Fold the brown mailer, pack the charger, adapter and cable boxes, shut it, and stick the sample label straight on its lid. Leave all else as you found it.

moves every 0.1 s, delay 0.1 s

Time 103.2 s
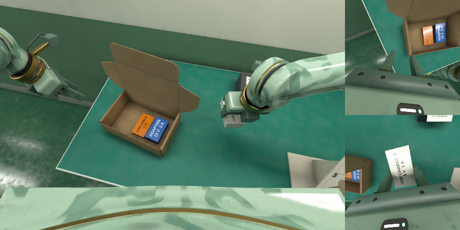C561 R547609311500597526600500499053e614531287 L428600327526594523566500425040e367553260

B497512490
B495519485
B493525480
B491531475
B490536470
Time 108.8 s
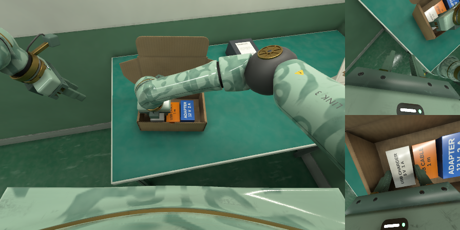C561 R485643333501597526600499498062e548558305 L428600327526594523566500425040e367553260

R500499500
R500491500
R500480500
R501465498e507474507
R501453497500499500497e509466508
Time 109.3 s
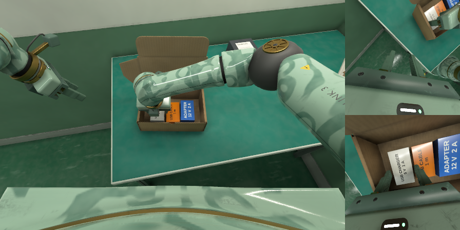C561 R485637332501597526600500498062e549555306 L428600327526594523566500425040e367553259

R503448498501492500500e516464508
R507449499502483500500
R513450501503478501500
R518451504503476501496
R520451505503476501500
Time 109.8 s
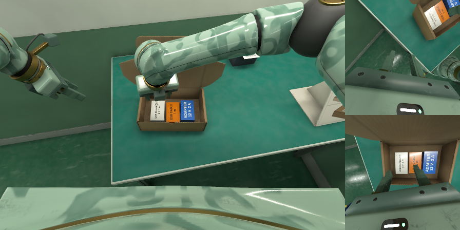C561 R489610332492595530597501523055e560538310 L428600327526594523566500425040e367552259

R520451505503476501497 L501498502
R520452505503476502500 L506490518
R523455506503476503500 L511482534
R531462508502475503500 L515478543
R538468510502475503495 L516478544
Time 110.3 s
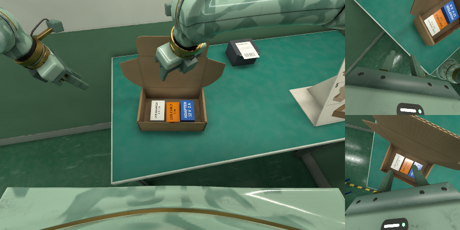C561 R500586335476593529578501563052e582527306 L431595337526594522566499425040e370555267

R542472511502476503500 L518478541
R544474511502476503500 L522479538
R544478511502476504500 L530481534501502500500
R543485511501476504496 L536484527501505499500
R539504510501476504500 L536491513503515497500
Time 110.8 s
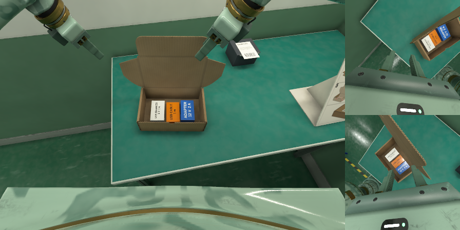C561 R523572340460590518543501590043e605529294 L444584357527594522564499423040e385555288

R534523509501476504500 L532498498504526494500
R530534509500477504500 L526508481503531493500
R528537511500479503500 L521515474503532493500
R520532522501487502500 L514517490502532492500
R511524531501495500497 L509515512501530492500
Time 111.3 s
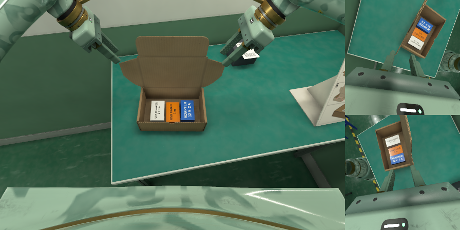C561 R540586346450586500504502600043e612542289 L458587352544589508520499402040e392560292

R504514524 L504510515500519495500
R501505509 L501504506
hold
hold
hold
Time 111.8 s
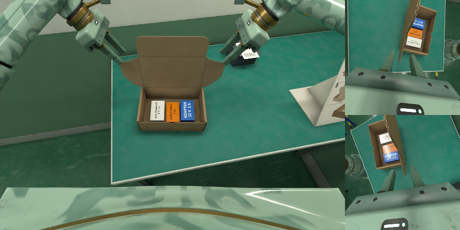C560 R542591354450587500502501600040e607545293 L460590356550586497497499400040e399562296

hold
hold
hold
hold
hold
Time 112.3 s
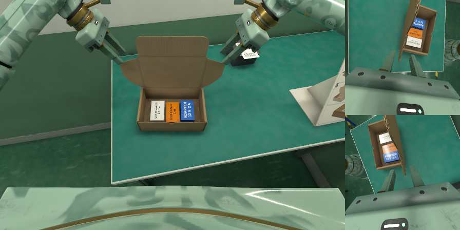C561 R542591354450587500502501600040e607545292 L460590356550586498497499400040e399562296

R493513499500501500500 L506512499
R486525497501501500500 L513525498
R483529497 L516529499501500500500
R485524498500500500491 L514524499501500500490
R491514499 L508514499
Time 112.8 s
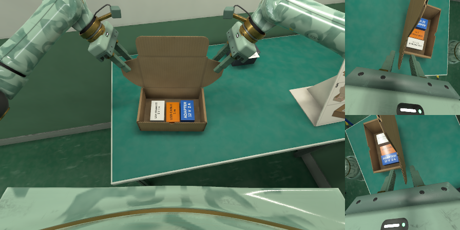C561 R537601353450587501503501600040e605550293 L465600355550586498497499400040e401567295

L503505499
R500500499
R501500499501501500469 L500499499500500500470
R500500499501504500500 L500499499500496500500e500504497
R500499498500509500500 L500499498500491500500
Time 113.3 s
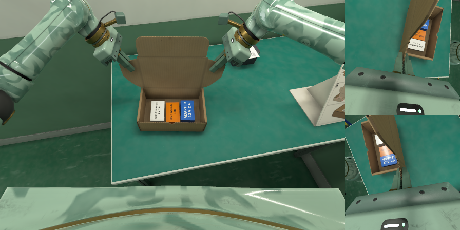C561 R535603353450587501504501600002e604552293 L466603355550586498498499400003e403569295

R500500495501518500500 L500499495501482500500
R499500492502527500500 L501499493502474500500
R499500490502533500500e518492487 L502499491502467500500
R498501490501536500500 L503499490501464500500
R496501491501537500500 L504500491501462500500
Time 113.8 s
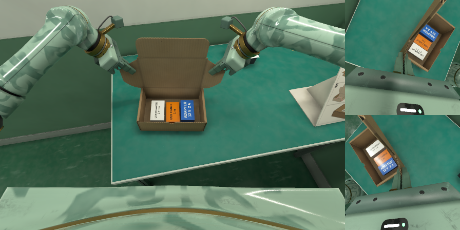C561 R535603350456586525546498589002e611550288 L467603353546586523541502409002e396573288

R495501491500537500500 L504500492501462499500
R494502492500537500500 L505500493500463499500e507509500
R494502494501538501500 L506500494500463499500
R494502495501538501500 L507500495501462498500
R493502496502537501500 L507501496501463498500
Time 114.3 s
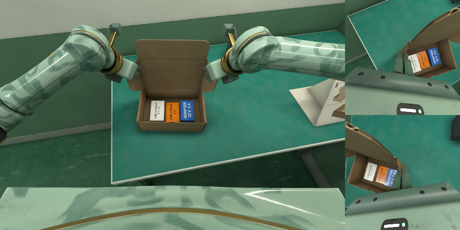C561 R532603346481584551593498538002e610550289 L470603348522584550590502456002e397577285

R493502496503535502500 L507501496503465497500
R494503494506531502500 L506502494505469497500
R497506490512519501500 L504503490511481498500
R499508487516507500500 L501506486515493499500
R500510485518501499500 L500507484517499500500
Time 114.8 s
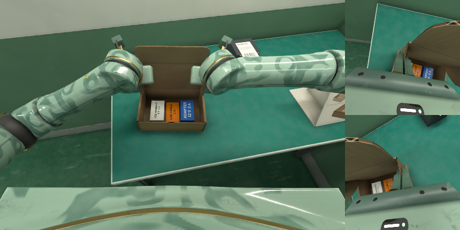C561 R529604343506575566599502489002e597554297 L472604345497575566600499505002e409585287

R500511485517500499500e498521494 L499508485517500500500
R500512485517500499500e496522493 L500509486516500500500
R500513486517500499500 L500510486516500500500
R500513486517500499500e495532486 L500511487517500499500
R500514486517501499500e496536482 L500512487517500499500
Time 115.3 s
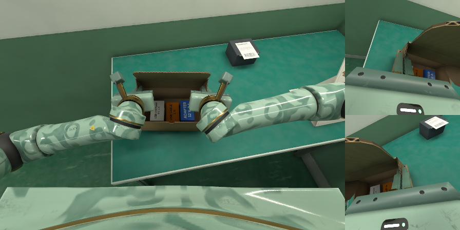C561 R528609336506548587599505490002e596566293 L472609337498548588600496505002e403590277

R500516487517501500500e495535480 L500512489517500500500
R500515489516500499500e495530481 L500511490516500500500
R500511492510500499500e497519487 L500508493509500500500
hold
L501500499499500499500
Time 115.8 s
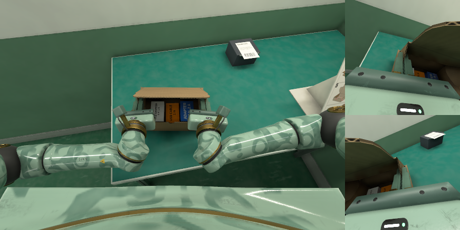C561 R528615331507523597599507491002e593581285 L472615333498523597600494503002e402593271

hold
hold
L501499499498501500512
hold
L500500500
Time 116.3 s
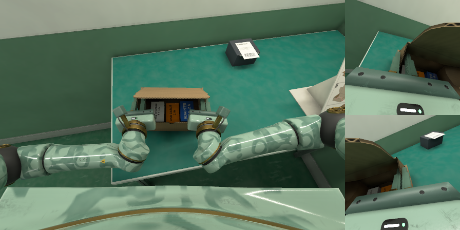C561 R528615331507523597599507491002e593581285 L472615332498524597600494503014e402594271

L500500500
L500499497500500500516
L500494480500502502500
L498491465501505504500e489500488
L492492471506509507500e479489494
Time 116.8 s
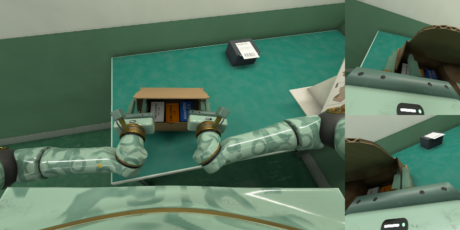C561 R528615331507523597599507491002e593581284 L472614327500525597600496501030e401594269

L487496486511514509500e470476501
L485497495516520511500e465465506
L486496496520524513504e465459507
L488494497521527514500
L492491497521527515500
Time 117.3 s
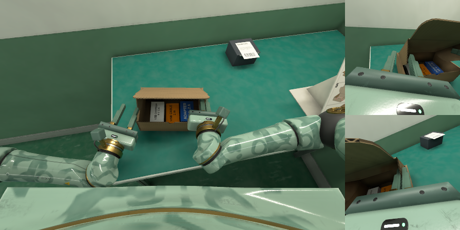C561 R528615331507523597599507491002e593581285 L465611320530502595594518471034e386581270

L495490498521527515500
L498490499522528515503
L501489500522528515500e488472504
L502487500521527515500e491476503
L503486500521527515500e493478503
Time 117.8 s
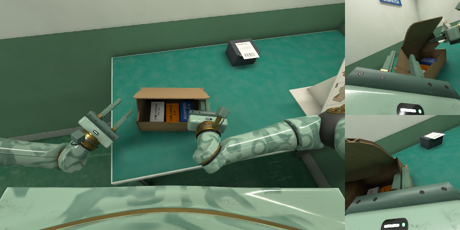C561 R528615331507523597599507491002e593581285 L464606320573483566562557446037e376563272

L504485500521528516503e497477509
L505485501522528516500
L505484501522527515500
L505483501521527515500
L505485501519526514500
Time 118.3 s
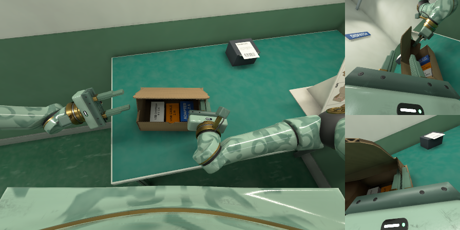C561 R528615331507523597599507491002e593581284 L466598320598490518517588455040e375551277

L503490501513517509500
L501496501505507504503
hold
hold
hold
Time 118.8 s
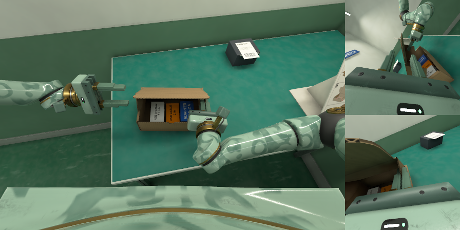C561 R528615331507523597599507491002e593581285 L467594320600500497499594467043e379543284

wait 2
L514498498500499500500
L526498498499498500500
L529498498
L524499499500499500487
L514500498
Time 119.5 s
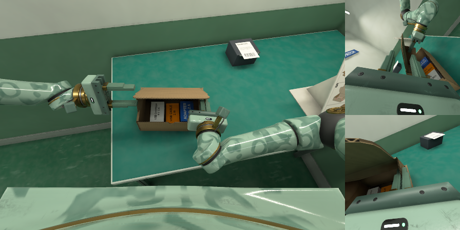C561 R528615331507523597599507491002e593581285 L475594320600500499499594466043e381544286

R501502499498500500510 L505502498500500500475
L500502498
R500502499499500499521 L500502498
R500499496 L500502497
R500497490499499498505 L500502497
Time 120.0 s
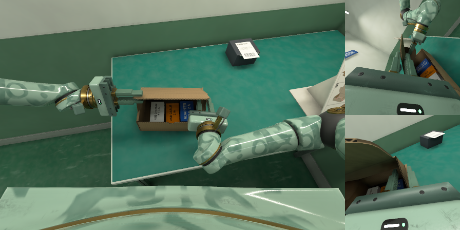C561 R528615331507524597599506491025e593581284 L479595319600500499500594466013e382545288

R500494476499497497500e508512483 L500502498
R503492465500497497500e511517475 L500502498
R517494474 L500503498
R531497493499498499506 L500503498500500500487
R534496509493492499500 L500505498502500500500
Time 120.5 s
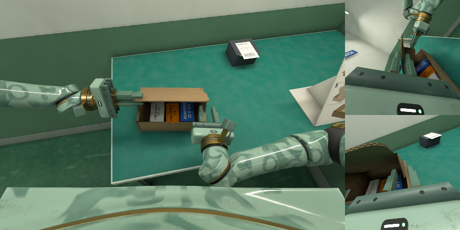C561 R531613319505524597600503494030e598586277 L479596318600500499500594466013e382546288

R529493517487485497507e545430513 L500506497506500500500
R521488525482480495500e542415511 L500508496515500500500
R514483530479477493508e536414499 L499511495524499500500
R508481530478476491500e528429489 L499513496530499499500
R502480525479476490508e517446489 L499513497532500500500
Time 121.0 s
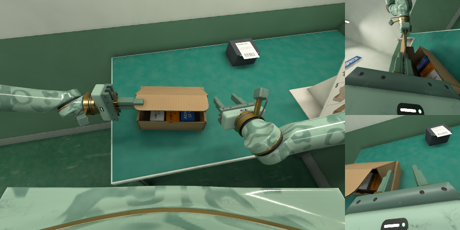C561 R544608329481547586597498523051e620551278 L479600316600500499499599485002e382549287

R489480514481475489500e502454502 L500513498532500500500
R477480502483475488508e486455517 L500514499533500500500
R469483492485476485500e476458526 L500514500533499500500
R465485487486476483507e463457531 L499513502532499500500
R464487486487475481500e452454533 L499511503531499500500
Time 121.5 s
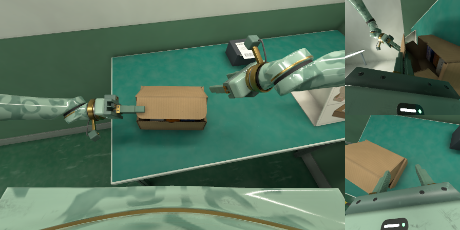C561 R537598334464577552577493564067e618526282 L479607315600500499501591542002e383557285

R464490486489475480508 L500510503528499500500
R463498486491476479500 L500507502517499500500
R463503487493476479508 L500502501507499500500
R464510487495475479500
R464513488497476479503
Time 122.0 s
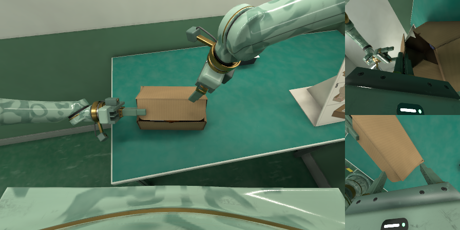C561 R517596327479595522537487592090e590508298 L479612317600500499501569573002e385562284

R463514488499481482500
R465515489500486487500
R478520495501492494500
R493524501501498499495
R501522503 L500499500
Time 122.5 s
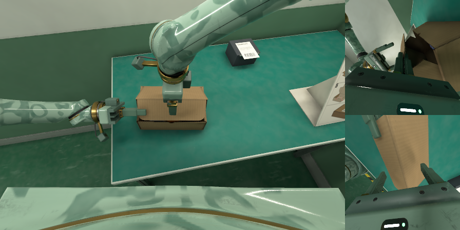C561 R500604323501599516503484599093e560510306 L479612317600499499501569573002e385562284

R501517503500500500483
R500508502
R501503500
L500498499501501500500
hold
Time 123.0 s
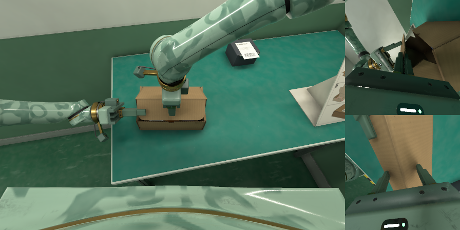C561 R500611324501599515503485599072e558516307 L479612317600500500500569573002e384562284

hold
L500499499501501500511
hold
L497499499500500500500
L480500500
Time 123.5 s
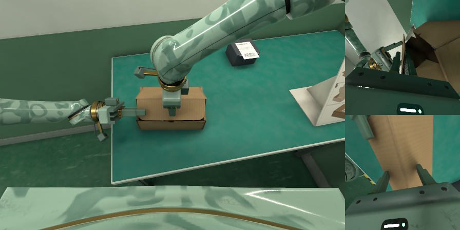C561 R500612324501599515503485599072e558516307 L479612317600500499501568573013e384561284

L463502500502500501496
L464512500513502507500
L478521500526504514500
L499524500532505517500
L515523500531505516500e505493510
